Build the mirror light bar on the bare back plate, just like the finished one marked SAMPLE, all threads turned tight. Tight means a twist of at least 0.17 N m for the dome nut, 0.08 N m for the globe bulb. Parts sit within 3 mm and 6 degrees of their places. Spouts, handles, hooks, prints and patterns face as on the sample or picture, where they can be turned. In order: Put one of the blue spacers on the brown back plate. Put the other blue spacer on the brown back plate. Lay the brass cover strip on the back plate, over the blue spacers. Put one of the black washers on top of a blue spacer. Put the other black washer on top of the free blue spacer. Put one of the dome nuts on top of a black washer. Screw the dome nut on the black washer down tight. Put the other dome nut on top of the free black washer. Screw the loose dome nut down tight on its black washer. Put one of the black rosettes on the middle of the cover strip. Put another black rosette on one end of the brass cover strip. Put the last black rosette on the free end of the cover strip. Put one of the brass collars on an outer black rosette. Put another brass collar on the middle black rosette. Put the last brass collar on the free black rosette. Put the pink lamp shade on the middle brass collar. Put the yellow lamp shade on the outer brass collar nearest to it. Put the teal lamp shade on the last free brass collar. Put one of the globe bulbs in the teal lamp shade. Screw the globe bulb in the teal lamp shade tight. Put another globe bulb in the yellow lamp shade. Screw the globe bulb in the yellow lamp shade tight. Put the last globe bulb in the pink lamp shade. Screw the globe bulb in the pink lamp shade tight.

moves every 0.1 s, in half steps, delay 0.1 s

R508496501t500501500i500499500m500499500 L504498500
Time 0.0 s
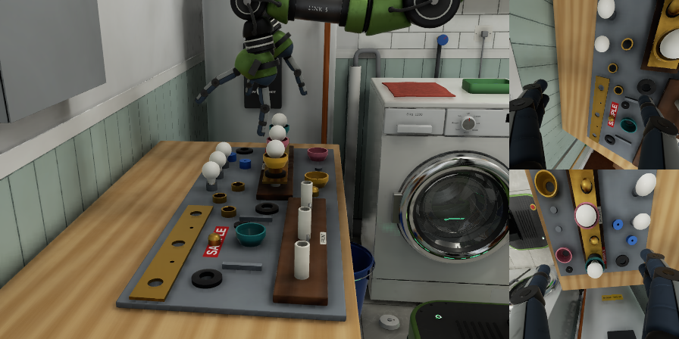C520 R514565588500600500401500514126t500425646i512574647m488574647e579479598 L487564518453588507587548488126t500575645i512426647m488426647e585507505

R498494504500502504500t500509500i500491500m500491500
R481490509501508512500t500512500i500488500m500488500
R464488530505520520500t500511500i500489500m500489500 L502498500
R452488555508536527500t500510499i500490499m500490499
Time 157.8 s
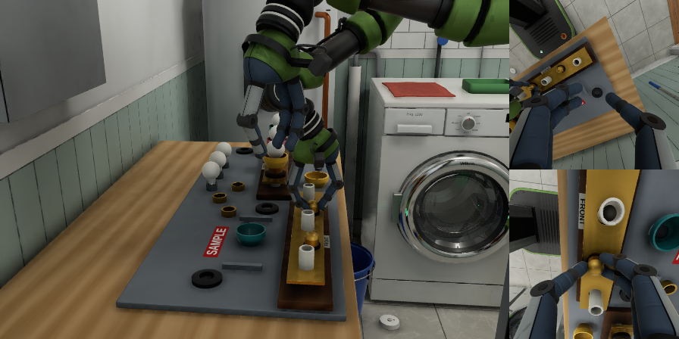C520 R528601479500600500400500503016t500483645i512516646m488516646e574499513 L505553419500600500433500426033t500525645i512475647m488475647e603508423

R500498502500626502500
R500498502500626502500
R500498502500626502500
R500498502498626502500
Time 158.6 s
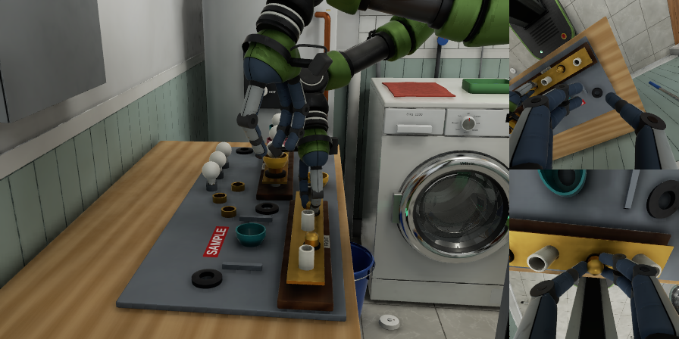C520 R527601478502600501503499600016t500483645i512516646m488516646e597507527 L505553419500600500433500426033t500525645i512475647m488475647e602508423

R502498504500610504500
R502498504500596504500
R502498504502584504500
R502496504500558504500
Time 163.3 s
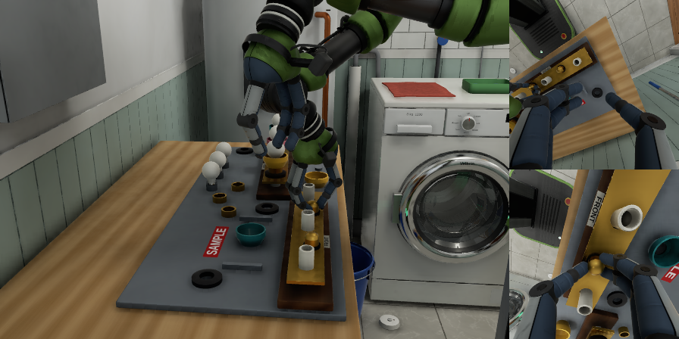C520 R528601479500600500404500473014t500485644i512516646m488515646e573498511 L505552419500600500433500426033t500525645i512475647m488475647e603508423

R500496498500572500500
R500498498498572500500
R500498498498572500500
R500498500498572500500
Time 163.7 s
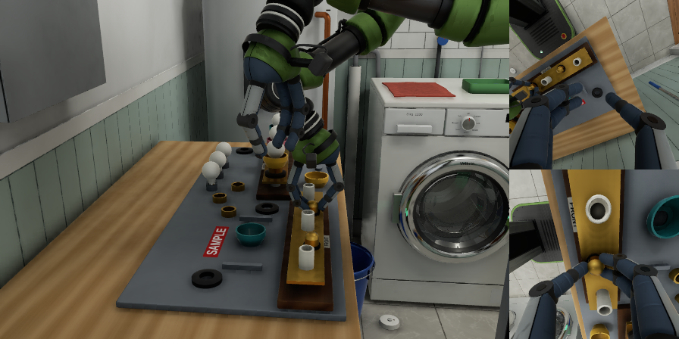C520 R528601479500600500402500518013t500485644i512515645m488515645e576500515 L505552419500600500433500426033t500525645i512475647m488475647e603508423

R500498500500572500500
R500498500500572500500
R500498500500572500500
R500498500500572502500
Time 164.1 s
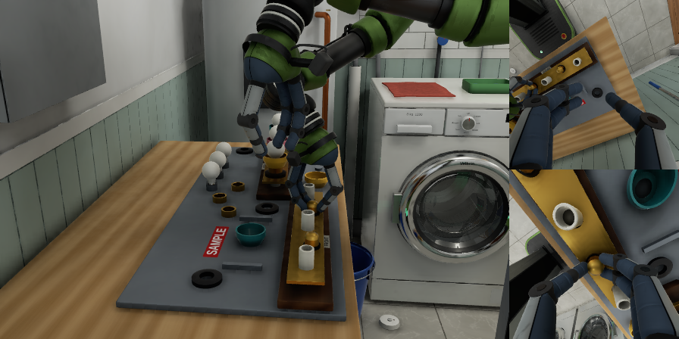C520 R528602479500600500419500559013t500484644i512515645m488514645e582503520 L505552419500600500433500426033t500525645i512475647m488475647e603508423

R502498500500572502500
R502498500498572502500
R502498500498572500500
R502498502500572500500
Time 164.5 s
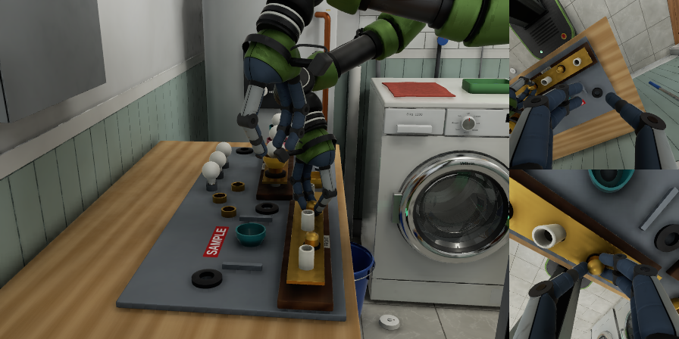C520 R528602478500600500453500588013t500485643i512515645m488514645e590506524 L505552419500600500433500426033t500525645i512475647m488475647e602508423

R502498502500570500500
R504498502500570500500
R504498500500572500500
R506498500500572502500
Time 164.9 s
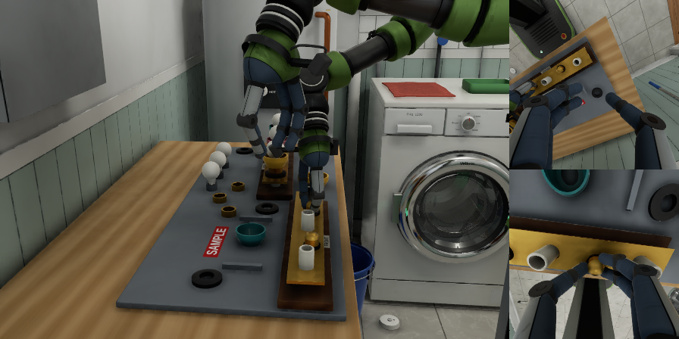C520 R527602478500600500496500600013t500484643i512515645m488515645e597508527 L505553419500600500433500426033t500525645i512475647m488475647e602508423

R506498500500572502500
R506498500500572500500
R504498500500572500500
R502498500500572500500
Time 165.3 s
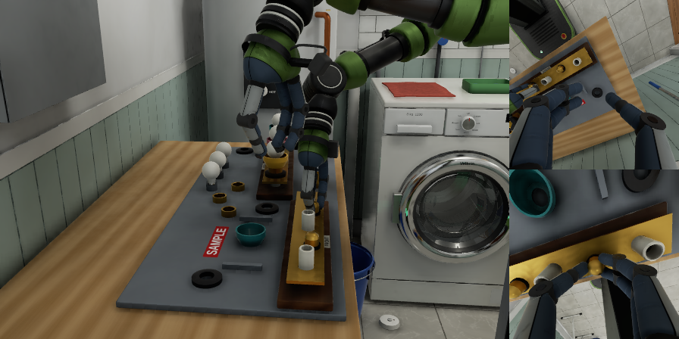C520 R527602478500600500540500592013t500485643i512515645m488515645e604508530 L505552419500600500433500426033t500525645i512475647m488475647e602508423

R502498500500572502500
R502498500498558502500
R504498498498534502500i500481491m500475489
hold
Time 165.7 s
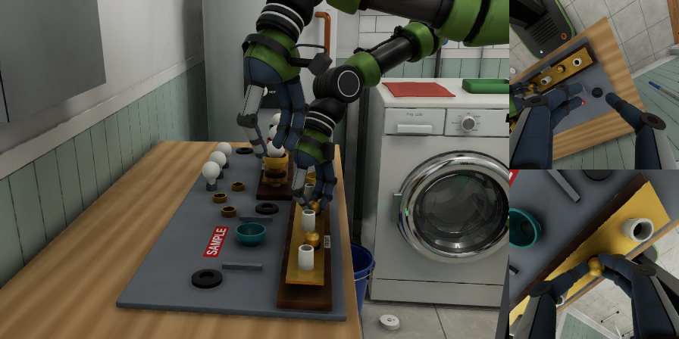C520 R527602479501600500574500567013t500485643i512513645m488517646e607509531 L505552419500600500433500426033t500525645i512475647m488475647e602508423

hold
hold
Rt500524487i500483492
Rt500512495i500492497m500487496
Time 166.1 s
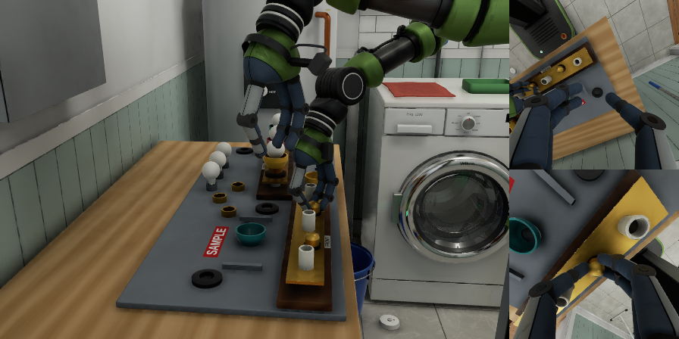C520 R527601479500600499578500563013t500485643i512513645m488518646e607509531 L505552419500600500433500426033t500525645i512475647m488475647e603508423

Rt500499500i500501500m500500501
R504500496t500498500i500502500m500501500
Rt500497500i500502500m500502500
Rt500497500i500502499m500503499
Rt500495501i500506500m500504500
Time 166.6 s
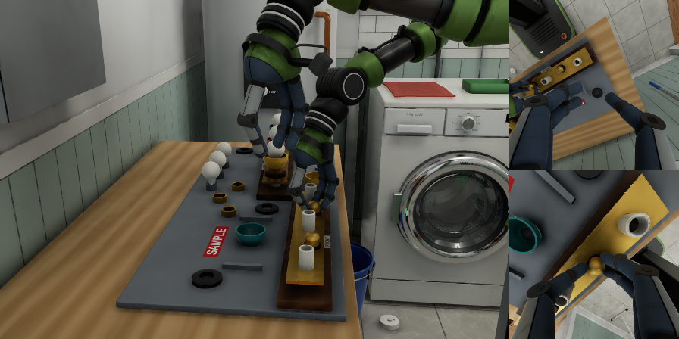C520 R527601478500600499578501562020t500482643i512517646m488520646e607509531 L506552419500600500433500426033t500525645i512475647m488475647e603508423

Rt500495501i500507500m500504500
Rt500495501i500508501
Rt500497501i500504501
R502498502502496500500t500498501i500501501
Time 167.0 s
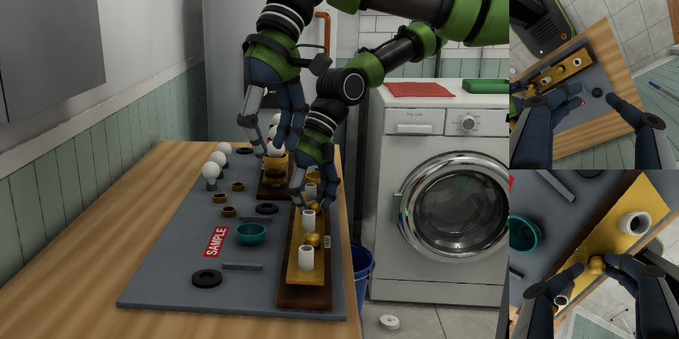C520 R527602478500600499578500563031t500477644i512524646m488524646e607509531 L505553419500600500433500426033t500525645i512475647m488475647e602508423

R502498502502476500500
R502498500500452500500t500499500
R504498502500428500500t500499500
R502496500500414500500
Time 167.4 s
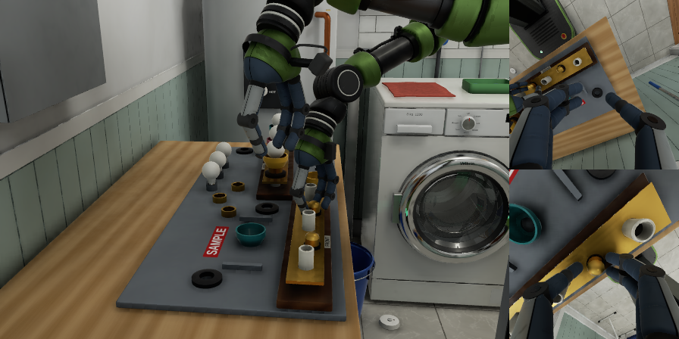C520 R527602478500600500565499576033t500475645i512525647m488524646e607509531 L505552419500600500433500426033t500525645i512475647m488475647e602508423

R500496500498410500500
R500496500498416500500
R498496500498444502500
R500496500498472502500
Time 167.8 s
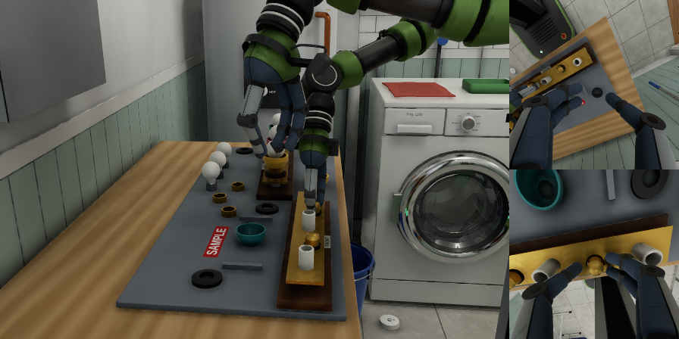C520 R527601478500600500518500598033t500474645i512525647m488524646e602508529 L505552419500600500433500426033t500525645i512475647m488475647e602508423

R502498500500492500500
hold
hold
Rt500503500i500496500m500497500
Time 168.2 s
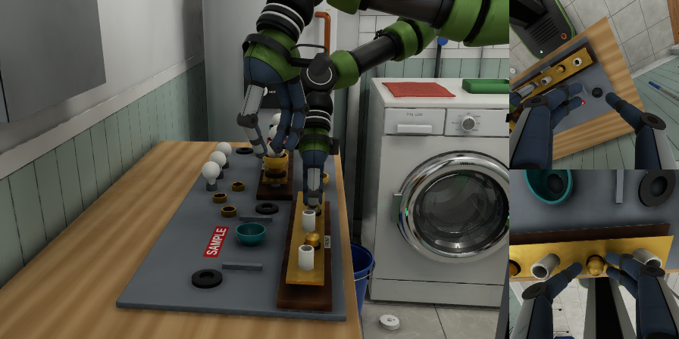C520 R527601478500600500511500599033t500474645i512525647m488524646e600508528 L505552419500600500433500426033t500525645i512475647m488475647e602508423

Rt500511500i500488500m500489500
Rt500511500i500488500m500489500
Rt500502499i500497499m500498499
Rt500510495i500492496m500491496
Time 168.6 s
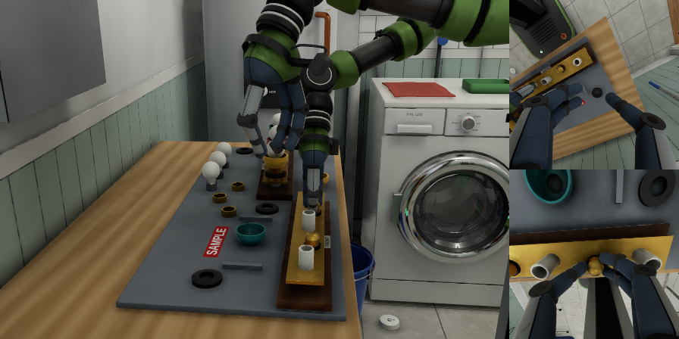C520 R527601478500600500511500599018t500482646i512515647m488518647e600508528 L505552419500600500433500426033t500525645i512475647m488475647e602508423

Rt500522489i500485492m500482492
R502498500500502500500t500519491i500487494m500484494
R504500500500518500500t500518492
R506502502500540500500t500519492i500487496m500484494
R508502503500556500500t500520491i500486495m500482493
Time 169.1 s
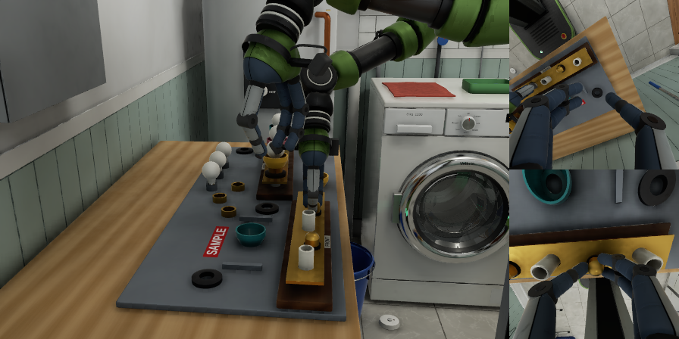C520 R527601478500600500514500599014t500484643i512513645m488517646e601508528 L505553419500600500433500426033t500525645i512475647m488475647e602508423

R508502503500562500500t500523489i500484494m500479492
R508504501500564500500t500525486i500483492m500476489
R510502501500564500500t500526485m500474488
R510502499500564500500t500527485i500485493m500472487
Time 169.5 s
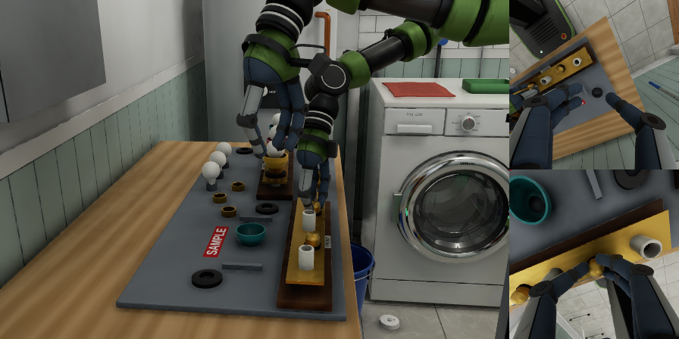C520 R527601479500600500548500588012t500485643i512510644m488518646e605508530 L505553419500600500433500426033t500525645i512475647m488475647e602508423

R510502497500562500500t500526486i500487494m500470486
R510502497498544500500
R508502497498524500500t500524488i500491496m500468485
hold
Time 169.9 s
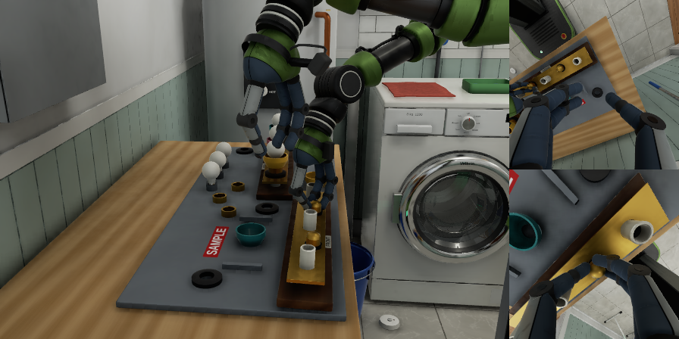C520 R527601479500600500575500566009t500487642i512505643m488520647e607509531 L505552419500600500433500426033t500525645i512475647m488475647e603508423

Ri500498500m500466483
Ri500502502
Rt500519491m500471487
Rt500507497i500501500m500488496
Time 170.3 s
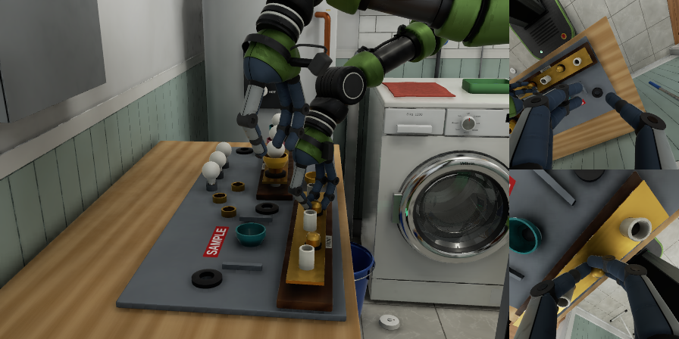C520 R527601479500600500578500563005t500488642i512500640m488521647e607509531 L505552419500600500433500426033t500525645i512475647m488475647e603508423

R508504497500500500500t500499500m500501500
Rt500498500i500502500m500502500
Rt500497500i500504501m500503500
Rt500496500i500505501m500503500
Rt500491502i500520505m500505500
Rt500491503i500527507m500502500
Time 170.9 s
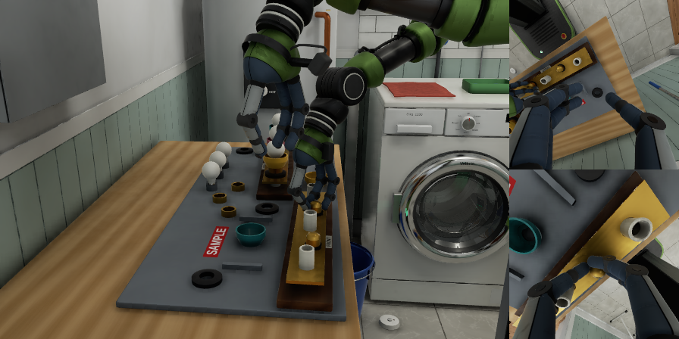C520 R527601479499600500578500563011t500484642i512500639m488525647e607509531 L505552419500600500433500426033t500525645i512475647m488475647e603508423

Ri500532507m500499499
Ri500533507m500497499
R514504503500498498500t500498501i500534507m500496499
R512504503500476498500i500529505m500495499
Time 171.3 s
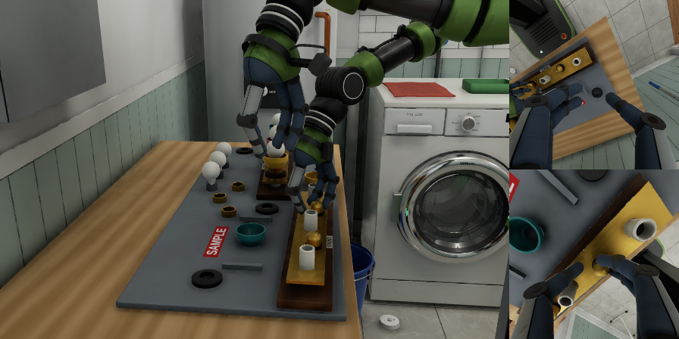C520 R526601478499600500577500563030t500476645i512517643m488528647e607509531 L505552419500600500433500426033t500525645i512475647m488475647e603508423

R502496502500450500500t500499500i500499501m500498500
R500496502500430500500i500487499
R498496500498422500500i500484499
R498496500498440500500i500490499
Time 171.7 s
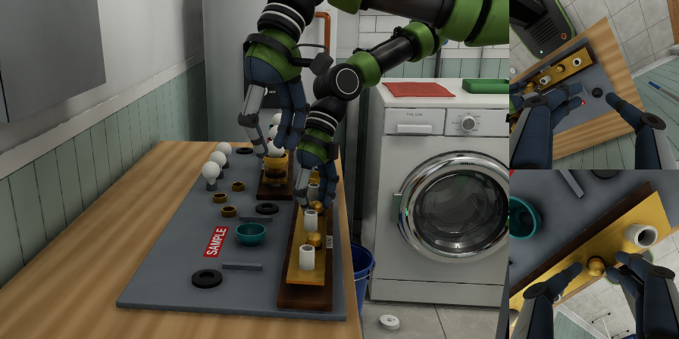C520 R528601479500600501560499580038t500475645i512535648m488524647e606509531 L506552419500600500433500426033t500525645i512475647m488475647e602508423

R498496500498466502500
hold
R502498500
Ri500499500
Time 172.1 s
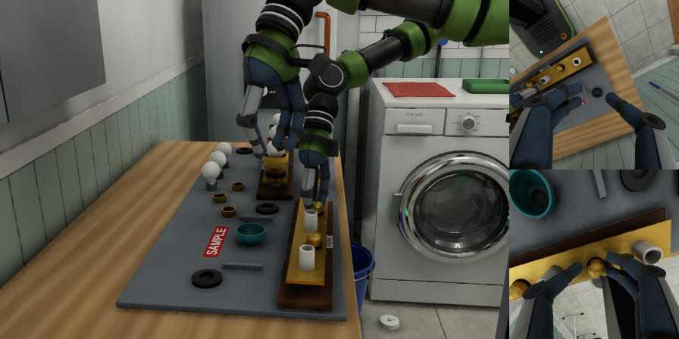C520 R527601479500600500536500593033t500475645i512526647m488524647e604508530 L505553419500600500433500426033t500525645i512475647m488475647e602508423

Rt500502500i500497500m500497500
Rt500511500i500489500m500489500
Rt500512500i500487500m500488500
Rt500505498i500495498m500496498
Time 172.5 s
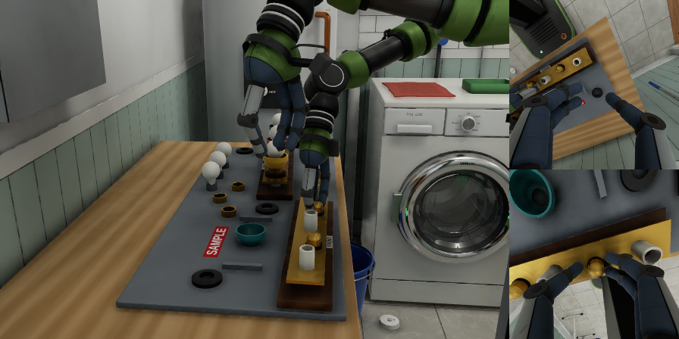C520 R528601479500600500536500593027t500477645i512522647m488521647e604508530 L505552419500600500433500426033t500525645i512475647m488475647e602508423

Rt500511493i500491495m500489494
Rt500520488i500486492m500481491
R502498498500502500500t500515493i500491496m500485494
R508498499500516500500t500511496i500497499m500485495
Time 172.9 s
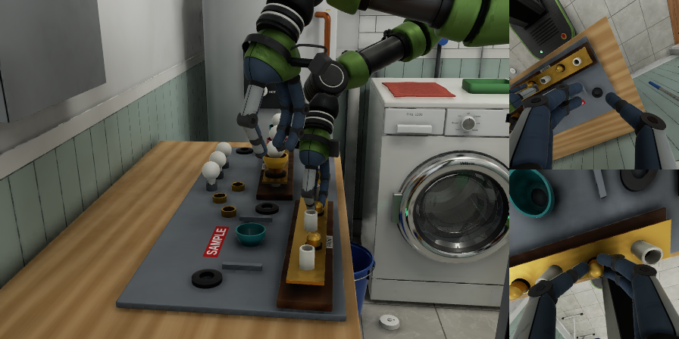C520 R528601479500600500536500593013t500485643i512510643m488519646e604508530 L505552419500600500433500426033t500525645i512475647m488475647e602508423

R514500499500536500500t500513495i500498500m500482494
R516502499500550498500t500517493i500495499m500479492
R516502499500556498500t500519491i500493498m500476490
R510502499500556500500t500521489i500492497m500472488
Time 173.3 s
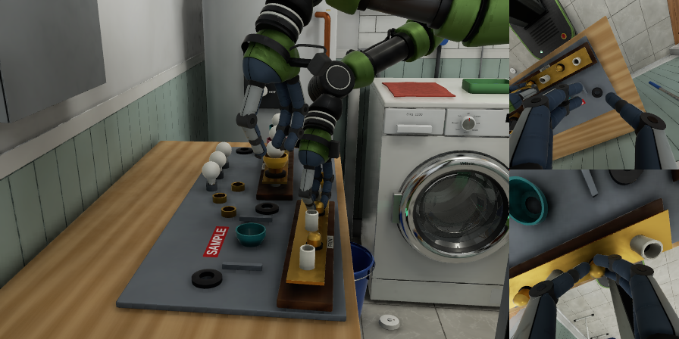C520 R528601479500600500551500586010t500486643i512507642m488520647e606508531 L505552419500600500433500426033t500525645i512475647m488475647e602508423

R508502497500556500500t500523487i500491496m500469486
R508502497500542500500i500494497
Rt500522489i500497499m500466484
Ri500500501m500465483
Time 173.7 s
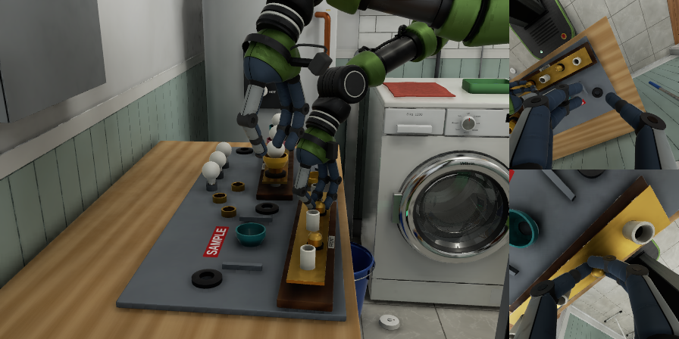C520 R528601479500600501576500565004t500489641i512500639m488521647e608509531 L505552419500600500433500426033t500525645i512475647m488475647e603508423

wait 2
Rt500514494m500477492
Rt500502499m500496499
Rt500499500i500501500m500501500
Rt500498500i500503500m500502500
Rt500497500i500504501m500503500
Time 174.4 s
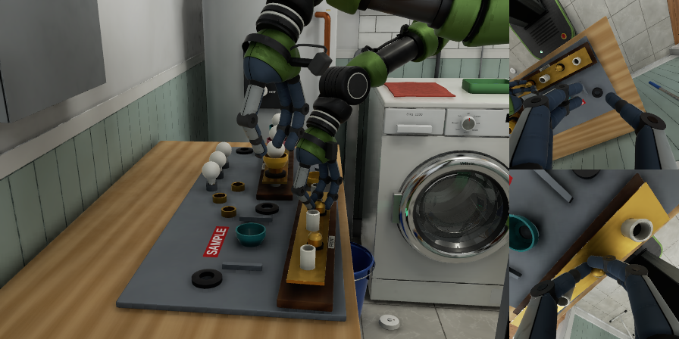C520 R528601479500600501578500563008t500487642i512500639m488524648e608509532 L505552419500600500433500426033t500525645i512475647m488475647e603508423

Rt500493501i500512503m500504500
Rt500489502i500522506m500504499
Rt500491503i500529508m500501499
Ri500532508m500498499
R514506501500496498500t500497501i500533508
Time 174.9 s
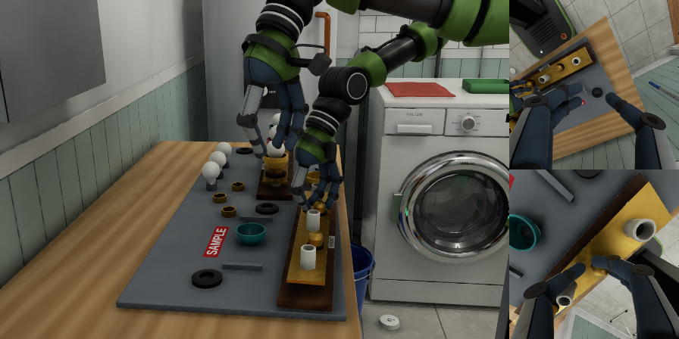C520 R528601478499600500578500563023t500478644i512507640m488528647e608509531 L505552419500600500433500426033t500525645i512475647m488475647e603508423

R514506503500474498500i500529506m500496499
R502498502500448500500i500503502m500498500
R500496504500428500500i500490499
R498494500498422500500i500486498
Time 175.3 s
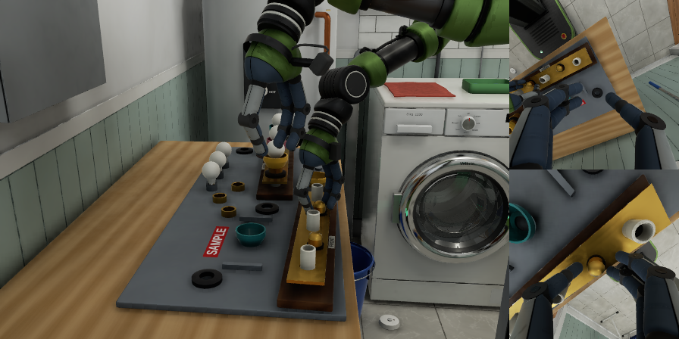C520 R530601478500600501568499573040t500475645i512539648m488525646e608509531 L506552419500600500433500426033t500525645i512475647m488475647e603508423

R498496500498442500500i500490499
R498496498
R502498500498490500500i500498500
hold
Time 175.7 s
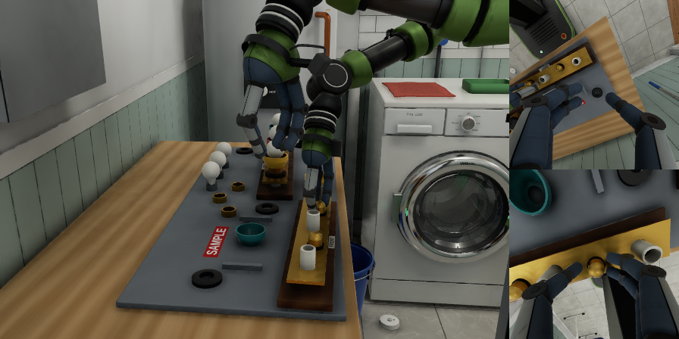C520 R529601478500600500537500593033t500475645i512525647m488525647e605508530 L505553419500600500433500426033t500525645i512475647m488475647e602508423

hold
hold
Rt500502501i500497500m500496500
Rt500511501i500488500m500488500
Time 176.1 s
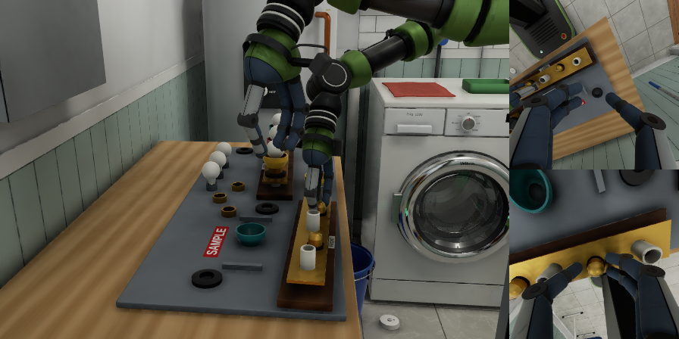C520 R529601478500600500536500593033t500475645i512524647m488525647e605508530 L506552419500600500433500426033t500525645i512475647m488475647e602508423

Ri500488500m500488500
Rt500504499i500497499m500497499
Rt500509495i500494497m500491496
Rt500517490i500489494m500484492
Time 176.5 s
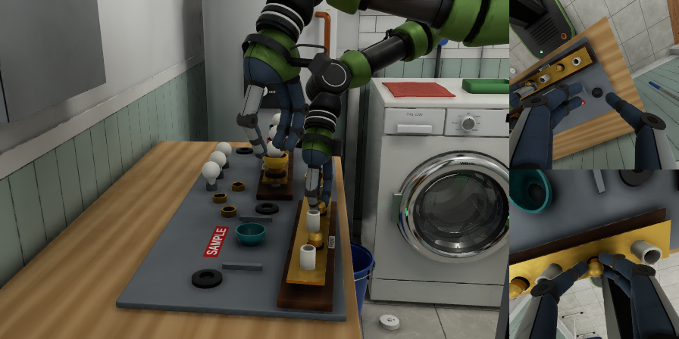C520 R529601478501600500536500593018t500482646i512515647m488519648e605508530 L505552419500600500433500426033t500525645i512475647m488475647e602508423

R502498500500502500500t500512494i500493497m500488495
R506500500502518500500t500513495i500493498m500484495
R510502501502536502500t500516494i500492498m500481494
R512504499500550502500t500519492i500490497m500478492
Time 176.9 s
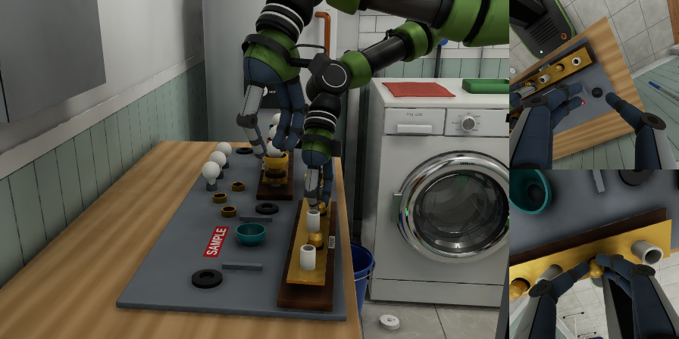C520 R529601478501600500539500592013t500485643i512511644m488519646e605508530 L505553419500600500433500426033t500525645i512475647m488475647e602508423

R512502499500554500500t500522489i500488495m500476490
R512502499500556500500t500525487i500487494m500473488
R510502497500556500500t500527485i500487493m500471486
R508502497498540500500i500489494m500470486
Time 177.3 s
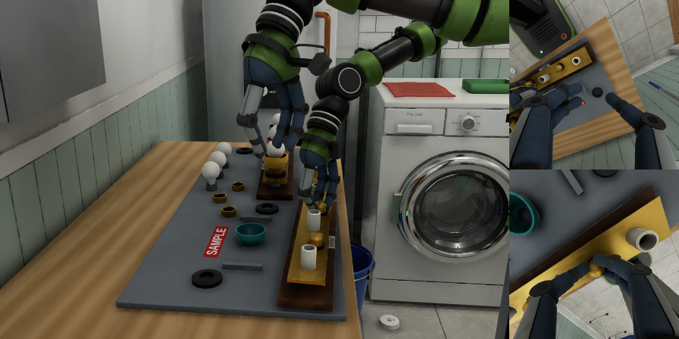C520 R529601479500600501566499576010t500485643i512507643m488519647e608509532 L505552420500600500433500426033t500525645i512475647m488475647e602508423

R508502497498522500500i500491496
Rm500469485
hold
hold
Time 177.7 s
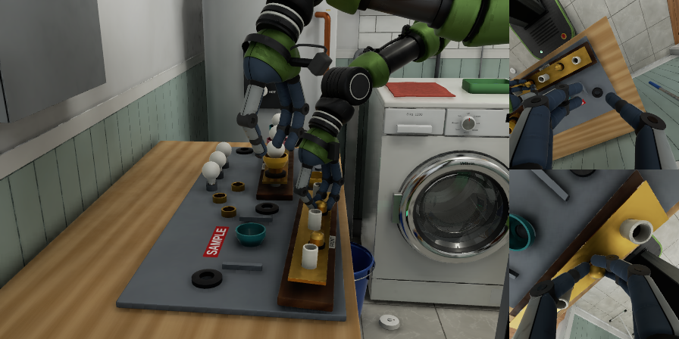C520 R530601479500600500578500563008t500487643i512504642m488519647e609509532 L505552419500600500433500426033t500525645i512475647m488475647e603508423

R506502494500500500500t500520490i500495498m500474489
Rt500508497i500498499m500490497
Rt500499500i500501500m500501500
Rt500498500i500502500m500502500
Rt500497500i500503500m500502500
R506500496t500497500i500505501m500503500
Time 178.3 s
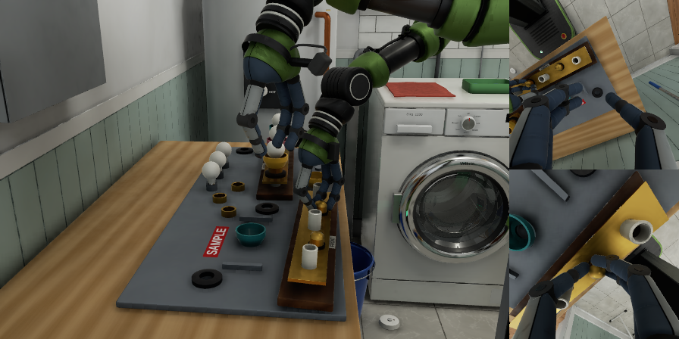C520 R530602479500600501578500563012t500484643i512505642m488522647e609509532 L505552419500600500433500426033t500525645i512475647m488475647e603508423

Rt500492501i500516503m500504499
Ri500521504m500504499
Rt500494502i500524505m500501500
Ri500514503m500499500
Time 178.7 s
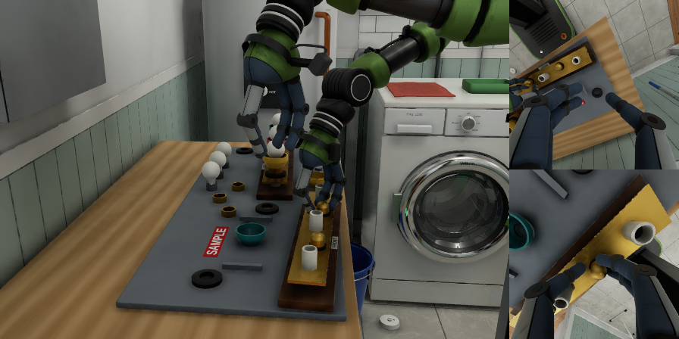C520 R530602478500600500578500563026t500478644i512516644m488526647e609509532 L505552419500600500433500426033t500525645i512475647m488475647e603508423

Rt500498501i500503501
Ri500497501
R498498500i500496500
hold
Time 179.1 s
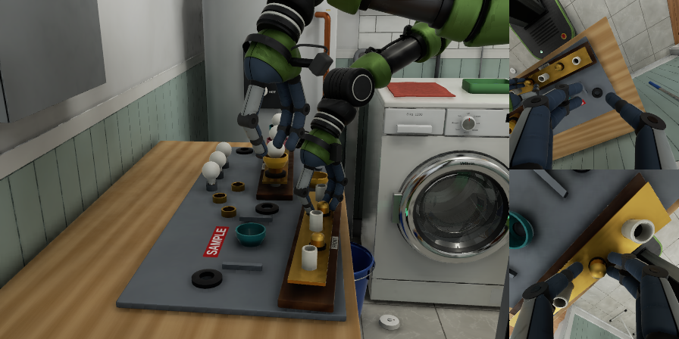C520 R530602478500600501578500563034t500475645i512527647m488525647e609509532 L505552419500600500433500426033t500525645i512475647m488475647e602508423

hold
hold
R502480502 L503504516500502500500t500509500i500492500m500492500
R502460506m500499500 L504510534500504500500t500515500i500486500m500485500
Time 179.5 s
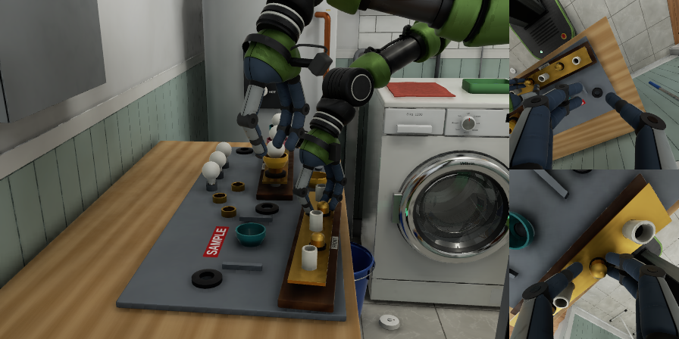C520 R530601478500600501578500563033t500475645i512525647m488525647e609509532 L505552419500600500433500426033t500525645i512475647m488475647e602508423

R497432516 L502520560500506500500
R494416532 L503526580500506500500
R486412557 L503532600500508500500i500496500
R480420585500502500500 L502536612500510500500m500499500
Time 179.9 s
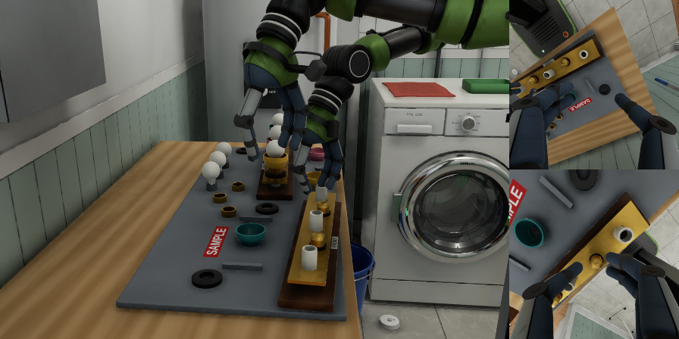C520 R529589482500600500578500563033t500475645i512525647m488524647e613509535 L505556430500600500430500428061t500540645i512462647m488462647e602508422

R473438606500504500500 L504538619500512500500
R470454618500504500500 L502538618502510500500
R470466624502506500500 L504538619502510500500
R468470624502508500500 L502538618502510500500
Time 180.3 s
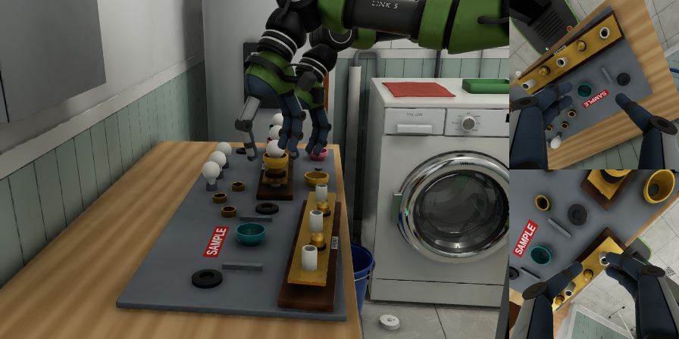C520 R524578501500600500579500561033t500475645i512525647m488524647e619508536 L506564452500600499426500433062t500540645i512461647m488461647e596509424

R468470624502510500500 L504540619502512500500
R468470624502512500500 L502538616502512500500
R467470626502512500500 L502538618502510500500
R467472626502514500500 L502538618502510500500
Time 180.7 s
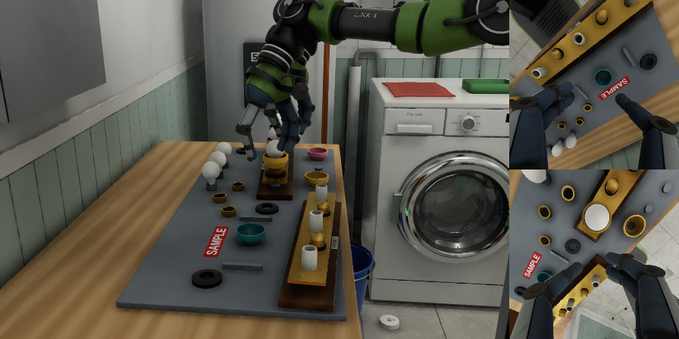C520 R518573524500600500583500556033t500475645i512525647m488524647e619508533 L506571473500600500421500439062t500540645i512461647m488461647e588508430

R468470624502516500500 L504538619500510500500
R468470624502518500500 L504538615500510500500
R468470624502520500500 L503536604502510500500
R470470624500522500500 L502532590502510500500
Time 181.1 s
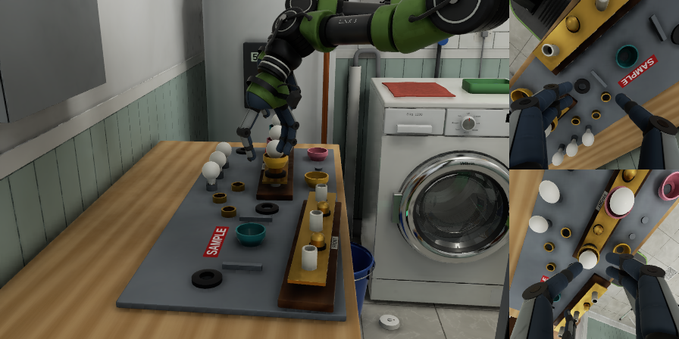C520 R511568547500600500588500547033t500475645i512525647m488524647e612509533 L506578495500600499417499444062t500540645i512461647m488461647e579505441

R470470622500522500500 L502526566
R468468622502524500500 L503518546502504500500
R468470622502526500500 L503510522
R468468622502528500500 L503504508
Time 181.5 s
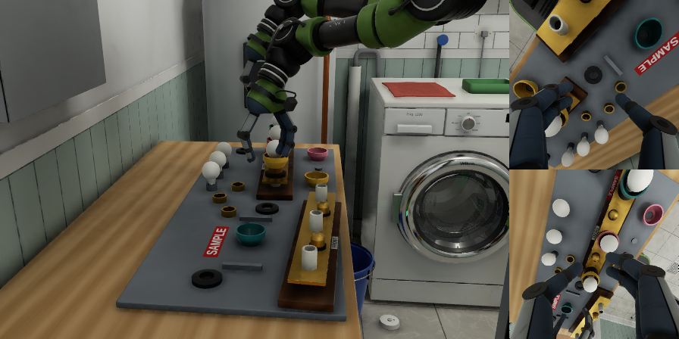C520 R505563569500600500594500534033t500475645i512525647m488524647e602508537 L506583507500600500415500447062t500540645i512461647m488461647e573501452

R470468622502530500500
R468468622502530500500
R468470622502532500500
R468470622502534500500
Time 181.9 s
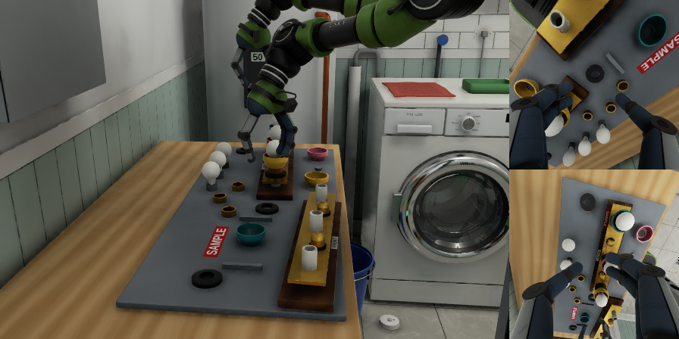C520 R499558592500600500599500516033t500475645i512525647m488524647e590506546 L506584508500600500415500447062t500540645i512461647m488461647e573501453

R470472612502532500500
R475476599502530500500
R481482575502524500500
R486490553502518500500
